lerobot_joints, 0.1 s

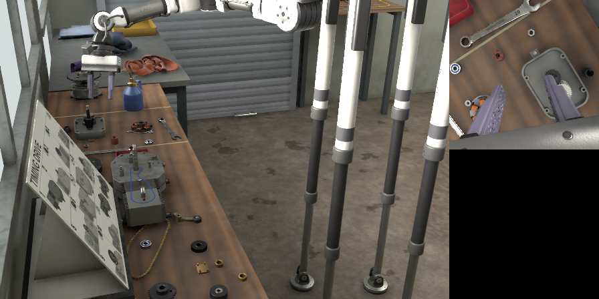R joints 54 91 -101 79 -67 69 -65, 827 -72 132, 5 37 -93, 99 -10 1, 51. Torso joints 636. Base. Camera 491 1485 690, -3 -90 -43, -100 3 0
{"j1.pos": 53.9, "j2.pos": 91.2, "j3.pos": -100.6, "j4.pos": 79.1, "j5.pos": -67.3, "j6.pos": 69.1, "j7.pos": -64.9, "grip.pos": 46, "t1.pos": 635.6, "forward.pos": 0.0, "left.pos": 0.0, "turn_left.pos": 0.0}

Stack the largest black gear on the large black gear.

{"j1.pos": 56.7, "j2.pos": 93.0, "j3.pos": -101.2, "j4.pos": 91.1, "j5.pos": -69.0, "j6.pos": 64.7, "j7.pos": -54.9, "grip.pos": 46, "t1.pos": 635.6, "forward.pos": 0.0, "left.pos": 0.0, "turn_left.pos": 0.0}
